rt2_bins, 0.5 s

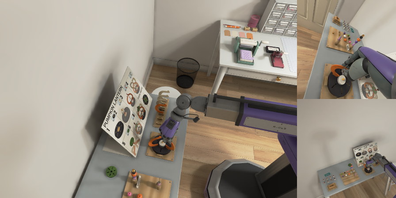R 655 -134 123, -2 3 -100, 71 70 0, 0, tips 15 41 122, 23 55 121, 6 55 123, -8 29 65, -17 31 58. Base. Camera 803 346 1070, -5 -62 -78, -100 7 1

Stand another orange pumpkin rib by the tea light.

0 128 128 123 128 128 128 255 128 128 128 128 128 128 128 128 128 128 128 128 128 128 128 128 128 128
